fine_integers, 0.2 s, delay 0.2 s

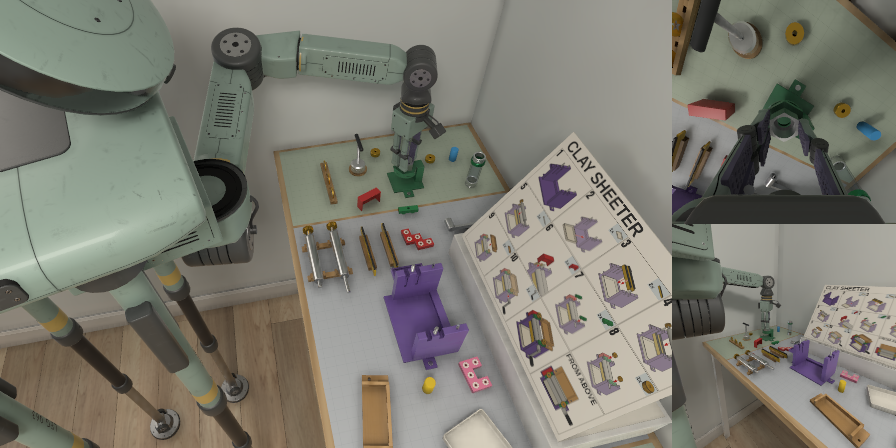R 713 162 86, 0 0 -100, 96 29 1, 35. Base. Camera 207 -512 877, 26 56 -79, 90 -43 -1
71270,16151,8638,18729,25196,75,3507,0,0,0

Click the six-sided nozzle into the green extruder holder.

71267,16138,6914,18729,25204,82,0,-1,1,0
